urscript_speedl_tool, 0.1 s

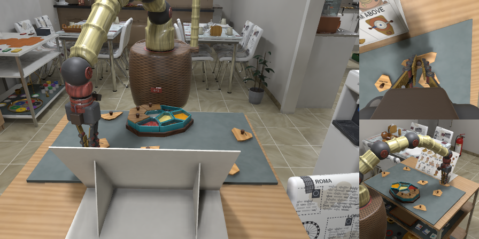R -286 522 708, 0 100 0, -98 0 22, 13. Base. Camera 599, 1 48 87, 100 -3 0

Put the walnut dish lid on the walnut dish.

speedl(in_tool([-0.131, -0.099, -0.077, 0.01, -0.02, -0.17]), a=5)
rq_move(255)
set_base([0.000, 0.000, 0.00])
